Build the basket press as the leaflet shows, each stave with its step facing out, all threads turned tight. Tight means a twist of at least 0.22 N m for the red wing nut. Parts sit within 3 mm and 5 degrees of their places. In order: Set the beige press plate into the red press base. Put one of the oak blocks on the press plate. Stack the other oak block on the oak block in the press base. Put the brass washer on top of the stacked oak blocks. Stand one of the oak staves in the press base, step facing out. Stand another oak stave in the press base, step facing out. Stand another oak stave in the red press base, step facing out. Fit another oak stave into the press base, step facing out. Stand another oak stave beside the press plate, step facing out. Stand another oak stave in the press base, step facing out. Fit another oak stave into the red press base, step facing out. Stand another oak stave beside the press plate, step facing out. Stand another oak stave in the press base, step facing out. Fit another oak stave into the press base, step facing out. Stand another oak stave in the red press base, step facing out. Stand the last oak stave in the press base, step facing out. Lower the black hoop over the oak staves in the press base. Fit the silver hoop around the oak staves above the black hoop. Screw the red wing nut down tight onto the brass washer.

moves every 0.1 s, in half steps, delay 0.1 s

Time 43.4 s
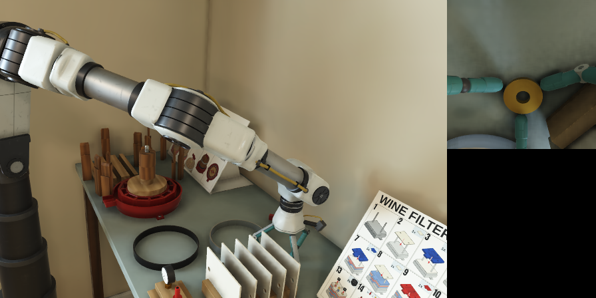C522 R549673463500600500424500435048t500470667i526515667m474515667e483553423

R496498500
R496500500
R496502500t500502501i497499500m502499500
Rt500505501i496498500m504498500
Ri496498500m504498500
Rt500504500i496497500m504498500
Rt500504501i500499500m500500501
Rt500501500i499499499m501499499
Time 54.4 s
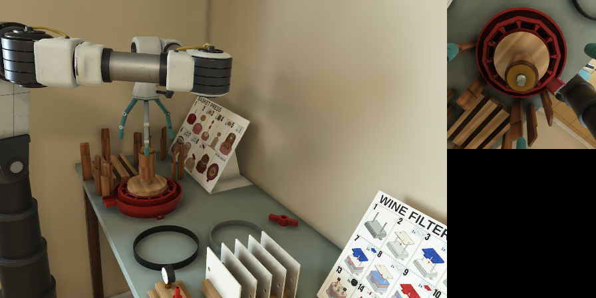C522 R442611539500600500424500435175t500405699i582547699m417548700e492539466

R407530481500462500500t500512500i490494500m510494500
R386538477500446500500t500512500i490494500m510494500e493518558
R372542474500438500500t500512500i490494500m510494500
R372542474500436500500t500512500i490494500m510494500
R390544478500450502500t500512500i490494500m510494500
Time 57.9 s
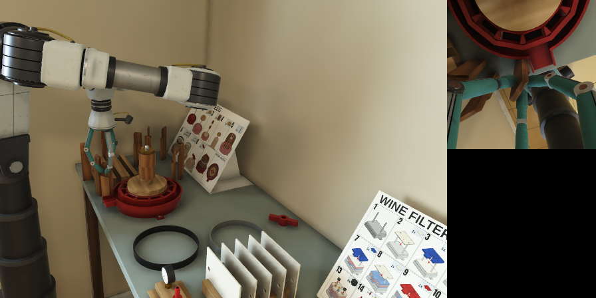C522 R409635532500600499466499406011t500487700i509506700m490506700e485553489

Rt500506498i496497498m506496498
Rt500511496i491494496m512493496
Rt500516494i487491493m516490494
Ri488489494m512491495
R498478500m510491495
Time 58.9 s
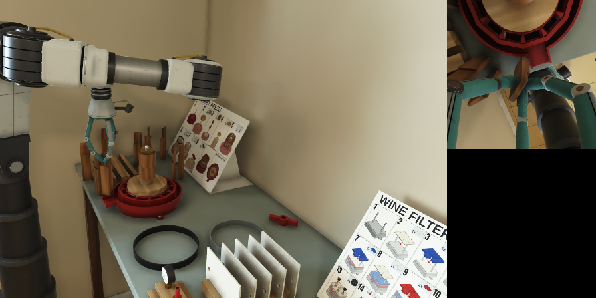C522 R410623532500600500470500405005t500488700i504505699m495504698e487546489

R595418471502436500500
R618450465504430502500i491488494m508490495
R630482460504428500500
R636502461504430500500
R630520462504434498500
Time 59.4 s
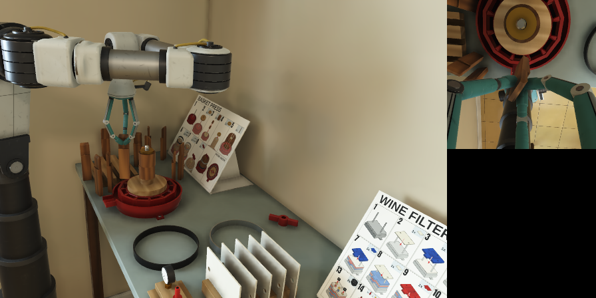C522 R429608527498600502513502401004t500487700i504504698m495504698e492537462

R622534465504442498500i492488495e481506360
R593546473502456498500
R556552483502472498500m507490496
R523544492
hold
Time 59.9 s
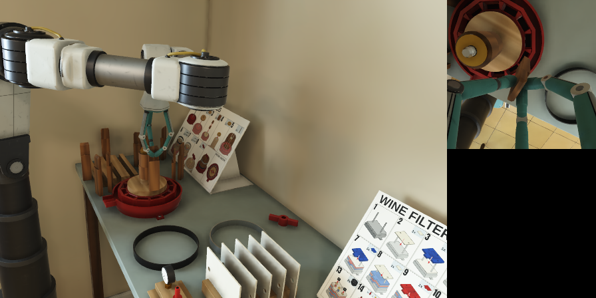C522 R452615520497600504548505412004t500487700i504504698m495504698e489538437

Rt500515495i493488495m506490496
hold
hold
R496498502
R494500503
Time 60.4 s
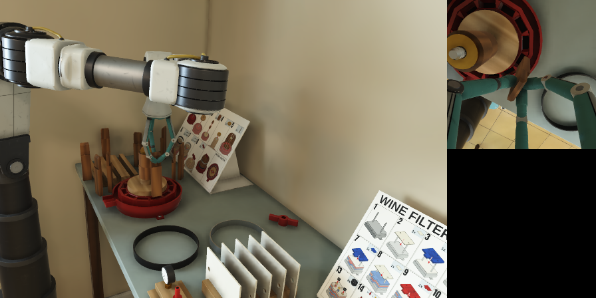C522 R453619520497600504550505413004t500487700i504504698m494504698e489540436

R491502507
R489506509500498500500i494487495m505490496
R491508509
R491510505
R494510503500498500500
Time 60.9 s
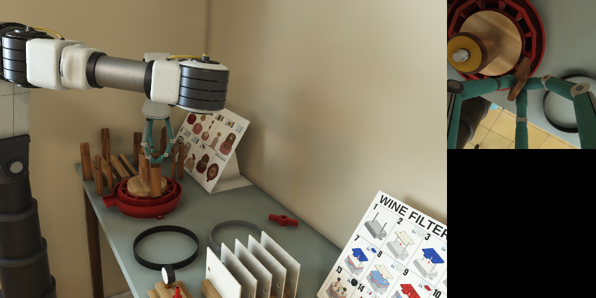C522 R452620522497600504550505414005t500487700i504503698m494503698e489540438

R496510502i494488496m504489497
R496510500
R498512500
R498512500
R498512500
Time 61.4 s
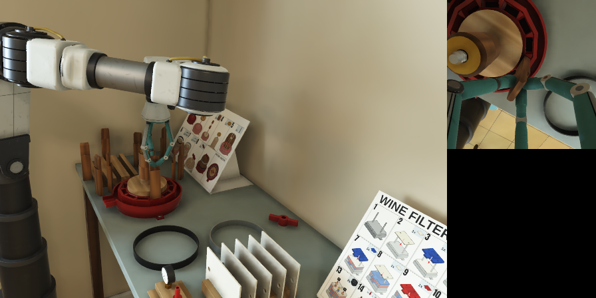C522 R452623522497600504551505414005t500487700i504504698m494503698e489541439

R498512500
R498512500
R498512500
R498512500
R496512500
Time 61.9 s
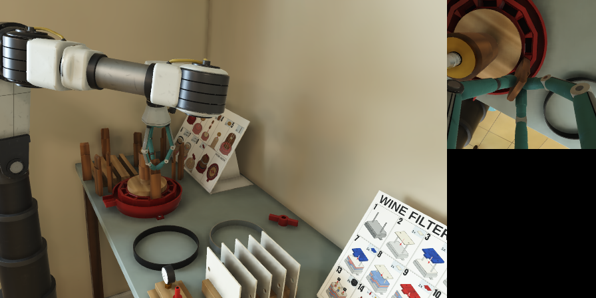C522 R453626522497600504551505414005t500487700i504504698m494503698e489542439

R496512500
R498510500
R498506500
hold
hold
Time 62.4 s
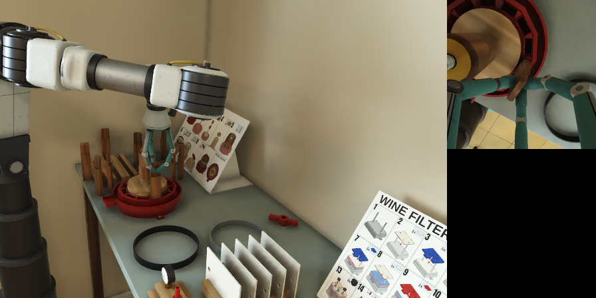C522 R453628522497600504551505414005t500487700i504504698m494503698e489543439

Rt501511496i495492497m503493498
Rt500503499i499498499m501498499
Rt500499500i501500500m499500500
Rt500499500i501501500m499501500
Rt500499500i502501500m498501500
Rt500498500i503501500m497501500
Rt500495499i508503500m494503500
Rt500496500i508503501m494503501
Rt500500499
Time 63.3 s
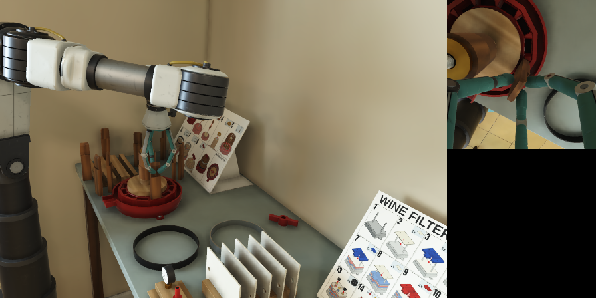C522 R453628522497600504551505414017t500481700i511507699m489506698e489543439

Rt500502500m498502501
R496490502
R496462502t500501500m499501500
R499430510t500497500i504502500m496502500
R503410536498496498500m496502500
R508414569498494498500t500497500
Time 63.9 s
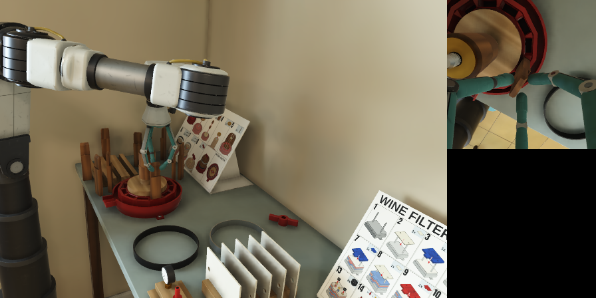C522 R453624522497600504551505414023t500482699i515509699m485509699e489542439

R510448603496490498500e514478604
R514486626496488498500
R517518638496486496500
R517532640496486496500
R517538640498486496500
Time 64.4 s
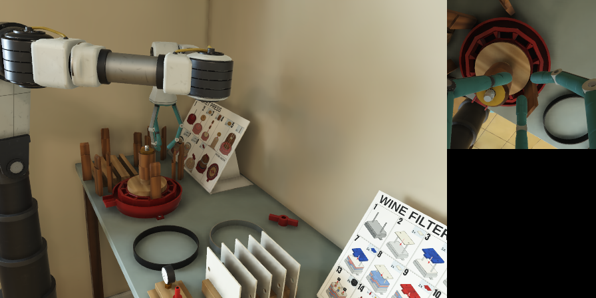C522 R456615542498600501557502418030t500479699i518510699m482511699e492539460

R517538634498488498500
R513542614500490498500
R510540585500494498500
R505528551
hold
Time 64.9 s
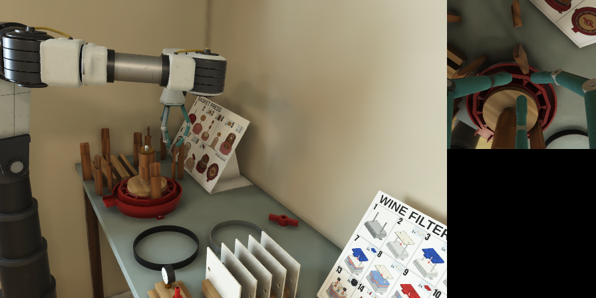C522 R460623567499600499563500423030t500479699i518510699m482511699e488543484

hold
hold
R496498500
hold
R496510500500498500500
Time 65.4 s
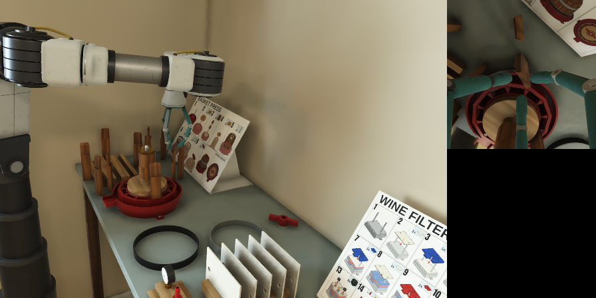C522 R460625570500600499564500423030t500479699i518510699m482511699e487544487

R496530498500496500500
R496548498
R496554498
R496546500t500505500i496498500m504498500
hold
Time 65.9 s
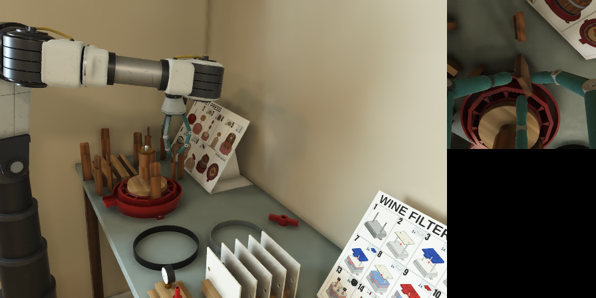C522 R460633570500600499565500424029t500479699i518510699m482511699e487547487

R496510500t500505500i496498500m504497500
Rt500505500i496498500m504497500
Rt500505500i496498500m504497500
Rt500505500i496498500m504498500
Rt500505500i499500500m504498500
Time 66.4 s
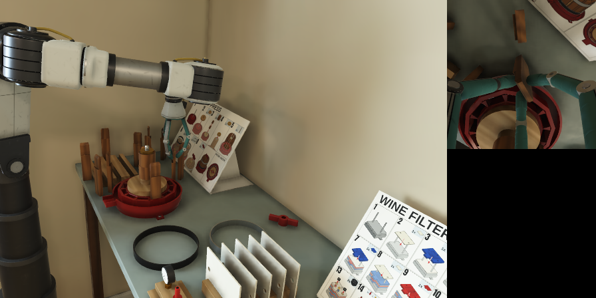C522 R460635570500600499565500424014t500488700i512507700m488506699e487549487

Rt500500499m504498500
Rt500499500m505498500
Rm505498500
Rm505498500
Ri498499499m502499499
Rt500505498i492495497m507497497
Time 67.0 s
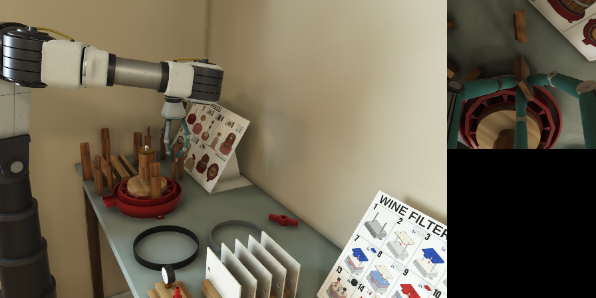C522 R460635570500600499565500424011t500488700i513508700m493503700e487549487

Rt500510496i486492495m513494494
Rt500512495i483490493m516492492
Ri483491493
R496478500t500508497i482491493m515494494
R496448500t500509497i483491493m514495494
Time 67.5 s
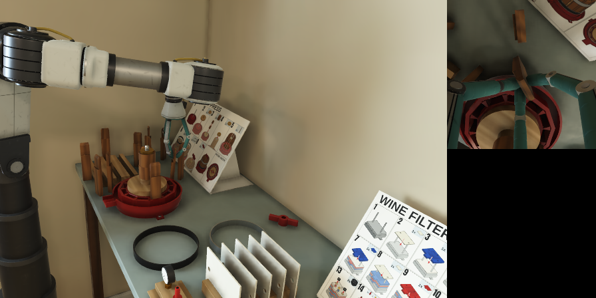C522 R460635570500600499565500424004t500493697i512506699m495500698e487549487

R492412499500506498500
R486384497500518498500i483490493e506442497
R469378485498532498500
R444384473498544498500
R418412458498552496500
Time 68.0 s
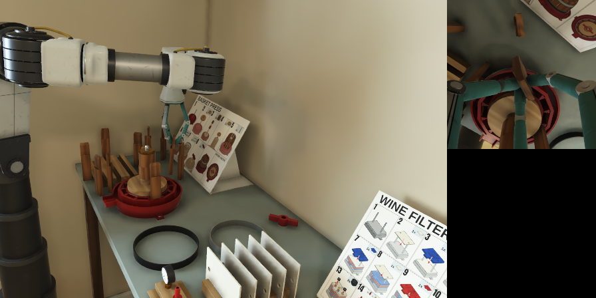C522 R458619569501600500559499419004t500493697i512506699m495501698e488541486

R396446448498558496500m514496494
R383478439498560496500m514496495
R377500436498558496500
R381518439498554496500
R389536443498546496500
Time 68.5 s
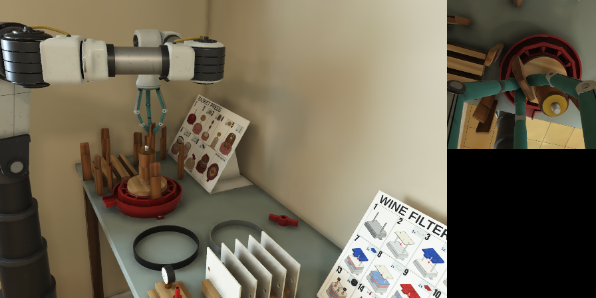C522 R439608559503600499523498403004t500493697i512506699m495501699e487536488

R416548456498534498500
R448552473498522500500e493526515
R475542488
R490524495
hold
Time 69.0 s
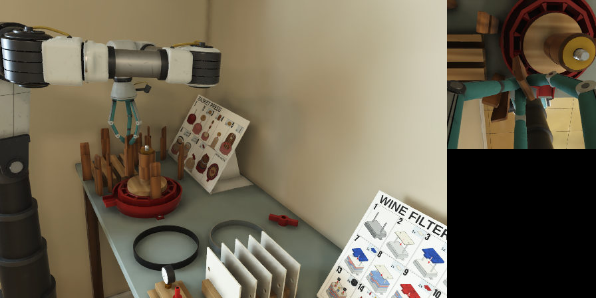C522 R424617551504600497500497400004t500493697i512506699m495501699e485540493

hold
hold
hold
R498500500
R500502496500498500500
R503504494500496500500
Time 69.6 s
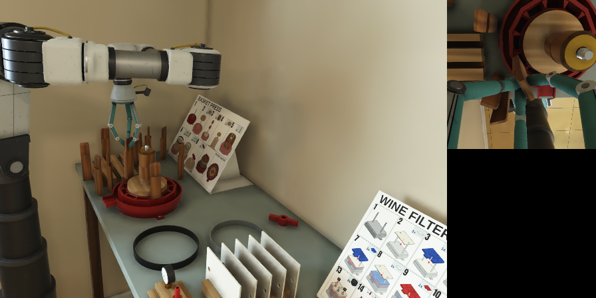C522 R424619550504600497500497400004t500493697i512506699m495501699e485541493

R503506492500494500500
R503508494i484489493m514497495
R500510496500496498500
R498510498
R496512500
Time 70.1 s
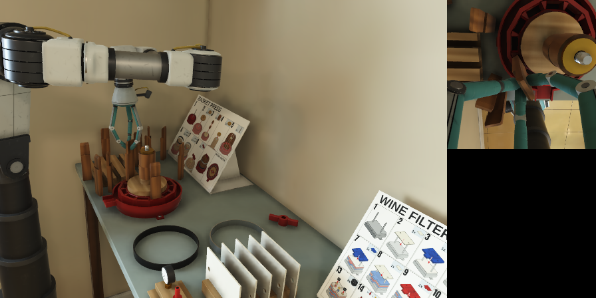C522 R425621549504600497503497400004t500493697i512506699m496501699e486542492

R496512500
R498512500i483491493m514493493
R498512500
R498512500
R496512502m514494494
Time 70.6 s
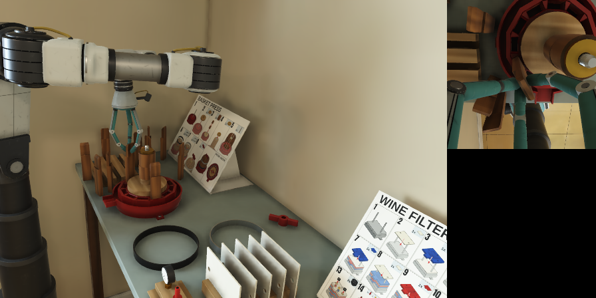C522 R425624549505600497503497400004t500493697i512506699m495500698e486543492

R496512502
R496512502
R498512500
R498512500m515495494
R498512500
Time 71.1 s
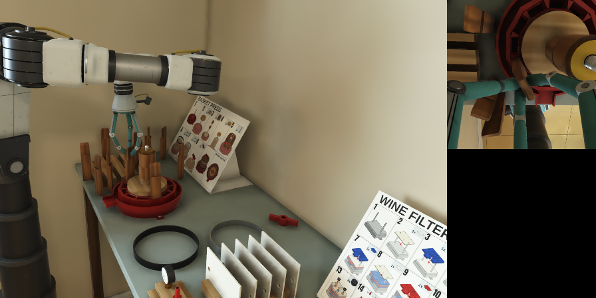C522 R425626549505600497503497400004t500493697i512506699m495501698e486545492

R496508502i484490493
hold
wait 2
R498498500t500508498i484491494m514495495
Rt500504499i492495498m507498498
Rt500500499i501500500m500500499
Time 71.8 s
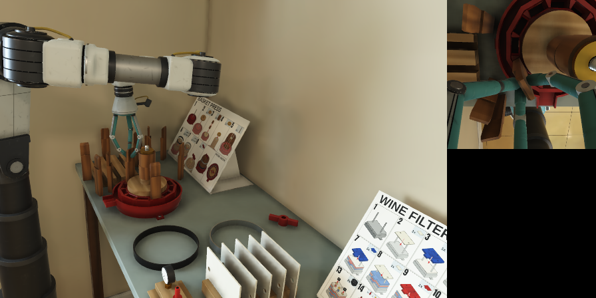C522 R425628550505600497503497400004t500493698i512506699m496501698e485546492

Rt500499500i501500500m499500500
Rt500498500i501501500m499501500
Rt500498500i501501499m498501500
Rt500497500i502501500m497502500
Rt500495500i503502499m492506500
Rt500494501i502501500
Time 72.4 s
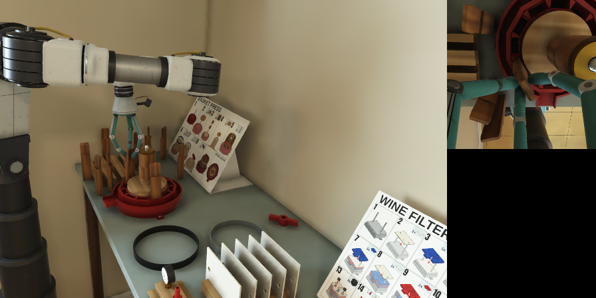C522 R425628550505600497503497400011t500490698i515508700m492502699e485546492

Ri499500500m495505501
Rt500497501
R496480500
R498450502t500498501i500501500m499501500
R508436525502490502500t500495501i503502500m496502500
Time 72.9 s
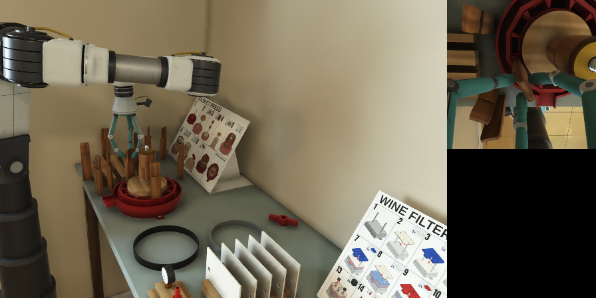C522 R425628549505600497503497400022t500483699i515509700m485509700e485546492

R521444556502476504500
R536472588501462506500
R544502609501454506500
R543524602501456506500
R534538584504468504500
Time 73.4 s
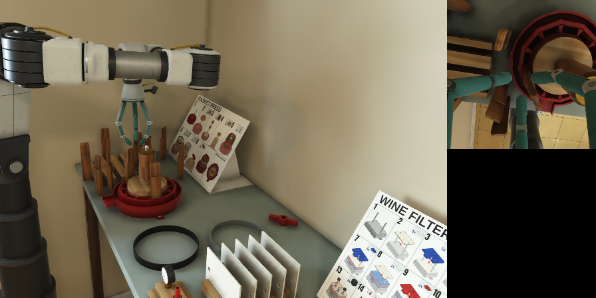C522 R430619561502600498520498402030t500478700i518511700m482511700e485542495

R523534554504480502500
R509520529
R501508510
hold
hold
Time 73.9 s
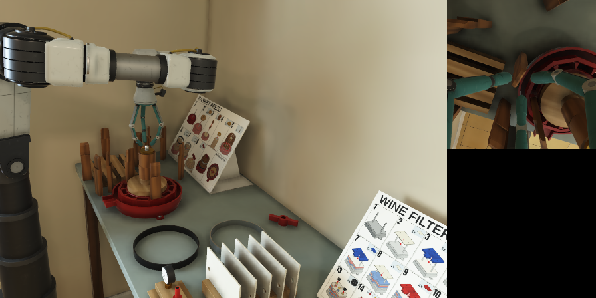C522 R435625573500600499535499406030t500478700i518511700m482511700e482545499

hold
R498518500500502500500e500504498
R496536500
R496552500
R496552500500502500500
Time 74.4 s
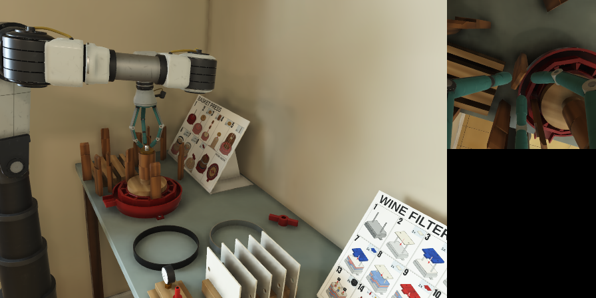C522 R435628573500600499534499406030t500478700i518511700m482511700e482546499

R498538500
hold
hold
R496500500t500504500i497498500m503498500
Rt500506500i495497500m505497500
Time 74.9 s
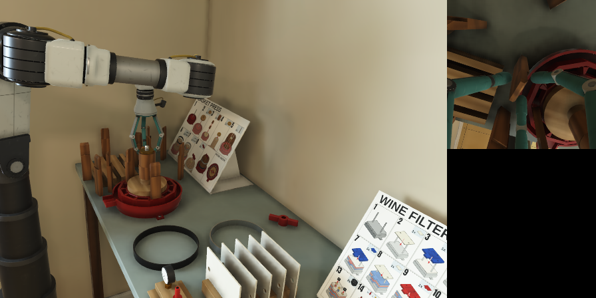C522 R435635573500600499534499406030t500478700i518511700m482511700e482549500

Rt500506500
Rt500506500i495497500m505497500
Rt500506500i495497500m505497500
Rt500506500m505497500
Rt500501500i500499500m505497500
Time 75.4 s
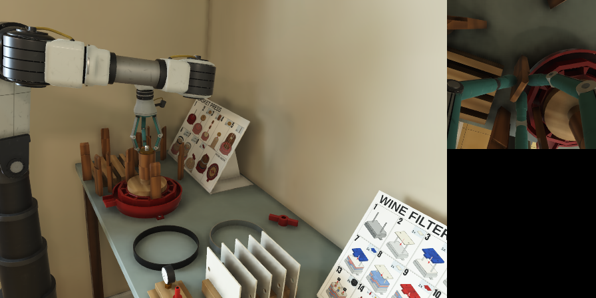C522 R435635573500600499534499406014t500487700i511507700m488507700e482549500

Rt500500499m506496499
Rm506496499
Rm502498499
Rt500508497i493496497m505496497
Rt500513496i487493495m510492495
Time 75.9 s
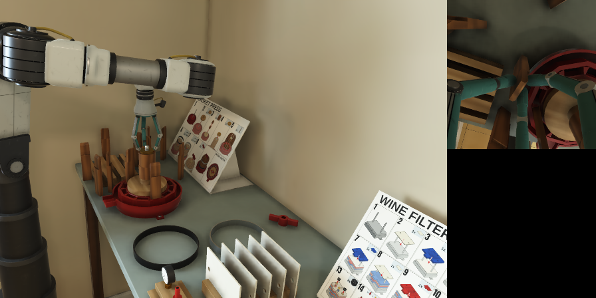C522 R435635573500600499534499406011t500486700i511506700m494505700e482549500

R498492500t500516495i484491494m514489493
R498466500i490491495
R498432500i492491496m512488494
R496398502i492490496
R496376500t500513495m511487494
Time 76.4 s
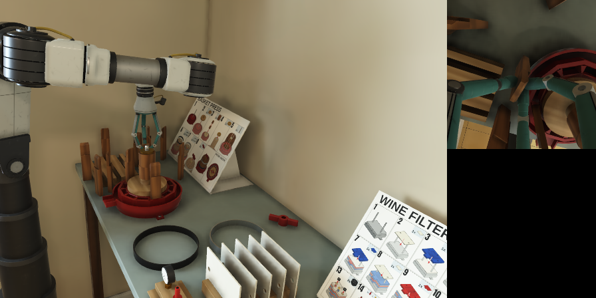C522 R435631573500600499534500406005t500488699i505505698m496505699e482547499

R496362500500498500500
R498358498500494500500
R503358490500488500500t500514495i492491496m509487494
R510364477500480500500
R524376454500472502500
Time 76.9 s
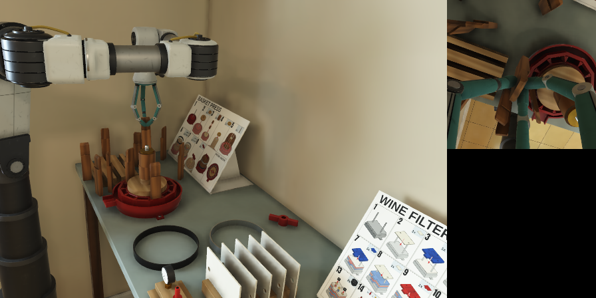C522 R435604573500600500536500407005t500488699i506504698m496504699e483535499

R539390431500466502500i493490496
R553414411500462502500e532466397
R562438395502460502500
R567460388502458502500i494491496m508487494
R569476382502458502500
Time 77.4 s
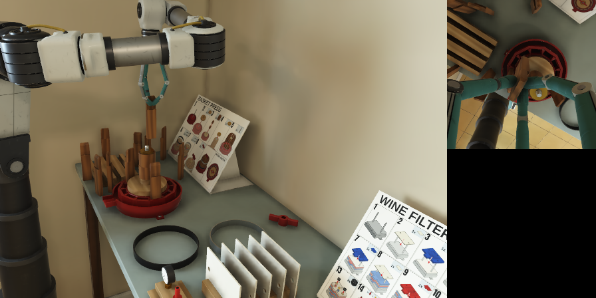C522 R443583559498600501557502418005t500487699i506504698m496504699e488526483

R569492382502458502500
R567512386502458502500t500515495i495491497m507486495
R560544397500462502500
R550576414500464500500
R532606443500470500500e491542409
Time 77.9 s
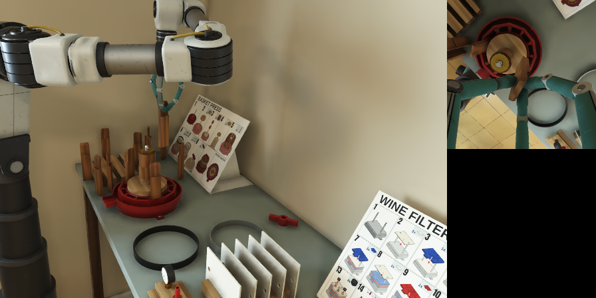C522 R458583536496600502578505438005t500487699i506504698m496504699e492530453

R517624467500476500500e492540437
R505630486i496490497
R499626494
R498604498
R496578498
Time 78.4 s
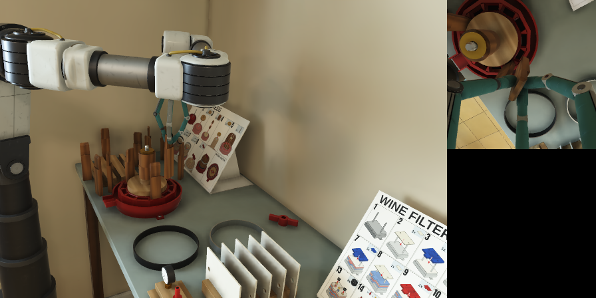C522 R463608528495600502587505450005t500487700i506503698m496504699e490538442

R496546500
hold
hold
hold
hold
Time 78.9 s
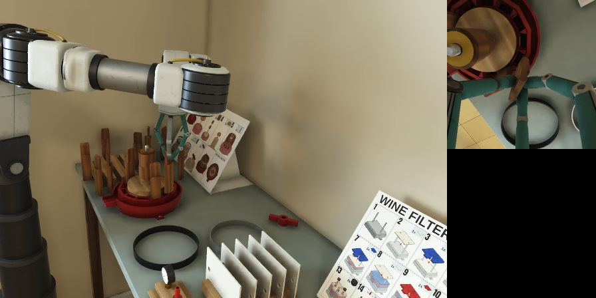C522 R463618528495600502587505450005t500487700i506503698m496504699e490542441

hold
hold
R498496500
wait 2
R496498502
R491500505500502500500
R487502507500504500500
R485502507500506500500
R485502507500506500500
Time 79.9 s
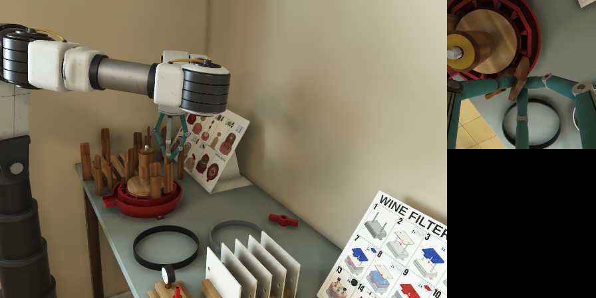C522 R462619528495600502586505449005t500487700i506503698m496504699e490542442

R485504505500506500500t500516494i497490497m507487495
R488506503
R492508501
R494510501
R496510502
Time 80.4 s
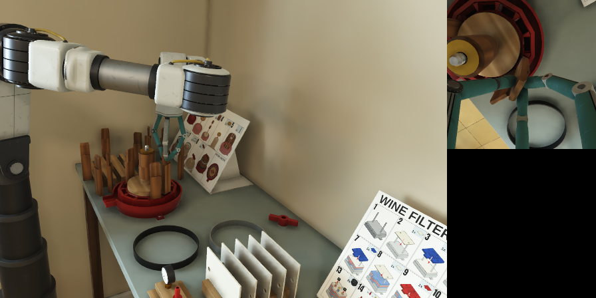C522 R460620529495600502584505447005t500487699i507503698m496504698e490543444

R496512500
R496512500
R496512500
R496512500
R496512500
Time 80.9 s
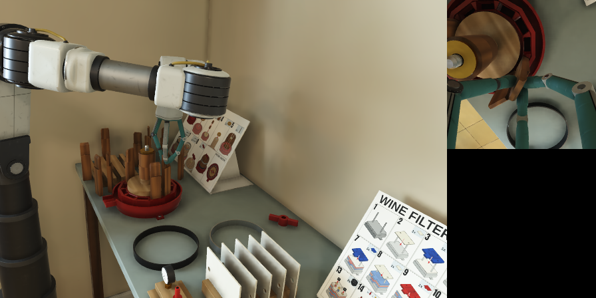C522 R460623529495600502584505447005t500487699i507503698m496504698e490544444

R496512500
R496512500
R496512500
R496512500
R496512500
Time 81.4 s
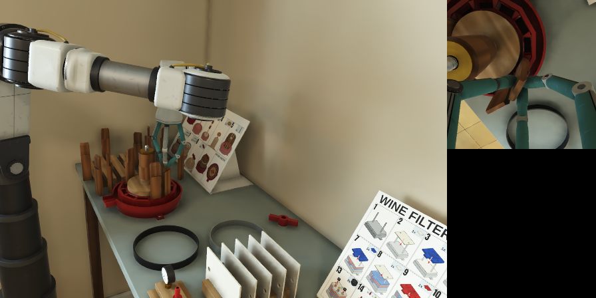C522 R460626529495600502584505447005t500487699i507503698m496504698e490545444

R496508500
R496504500
hold
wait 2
Rt500509497i499495499m503493498
Rt500501500i500500501m500500501
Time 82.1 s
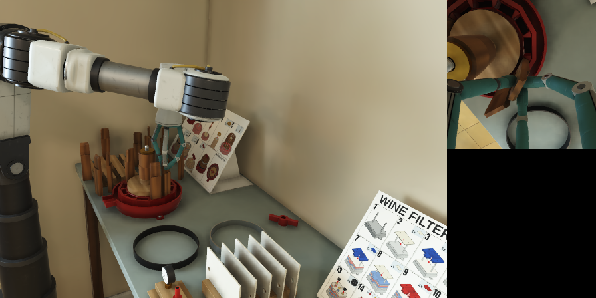C522 R460628529495600502584505447005t500486700i507503698m496504699e490546444

Rt500499500i501500500m499500500
Rt500499500i502501500m499501500
Rt500498499m498501499
Rt500498500i503501500m497501500
Rt500496500i505503500m491503500
Rt500497500i505503501
Rt500500499i504503501m494502501
Rt500502500
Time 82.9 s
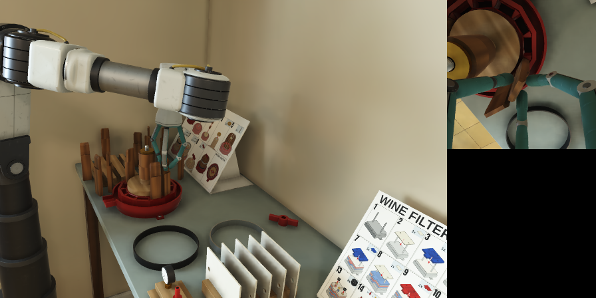C522 R460628529495600502584505447020t500481700i512507699m488508699e490546444

R496482500
R496454502i501500500
R498434522500508498500t500496500i504502500m496502500
R501432556500518498500i504502500
R505450593498530498500e510482585
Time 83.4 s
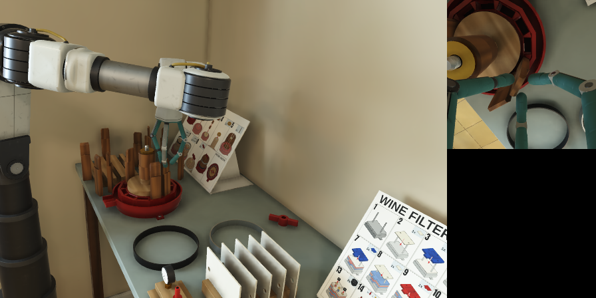C522 R460623530495600502584505446023t500482700i515509699m485509700e490545444

R507476617496542500500
R508498631496550498500
R507510633496556498500
R507514635496558496500
R507514635498558496500
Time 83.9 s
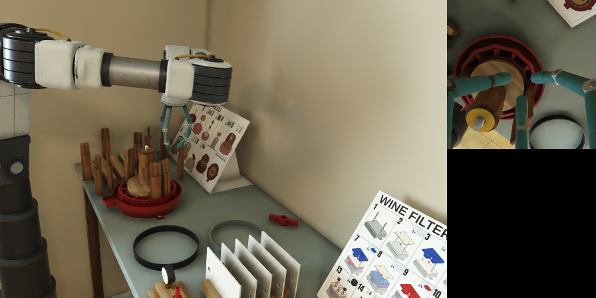C522 R462618552497600501565503424030t500479699i518510699m482511700e491543467

R507514635498556496500
R507514635498552496500
R507518621500542496500
R505524597500530496500
R502524564502518496500
